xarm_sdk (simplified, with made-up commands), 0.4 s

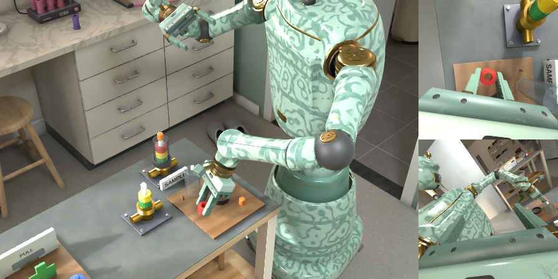R 387 -148 364, -33 94 -7, 87 28 -40, 110. L 532 247 48, 41 0 -91, 2 -100 1, 33. Camera 939 1281 1141, -30 -73 -61, -92 38 -1
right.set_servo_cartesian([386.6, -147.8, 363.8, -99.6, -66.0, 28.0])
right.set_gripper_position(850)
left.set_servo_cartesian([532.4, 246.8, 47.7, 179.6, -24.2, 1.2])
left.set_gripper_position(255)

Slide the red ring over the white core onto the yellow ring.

right.set_servo_cartesian([386.7, -148.0, 363.7, -99.6, -66.0, 28.0])
left.set_servo_cartesian([574.3, 228.1, 114.6, 179.6, -24.1, 1.1])
left.set_gripper_position(4)
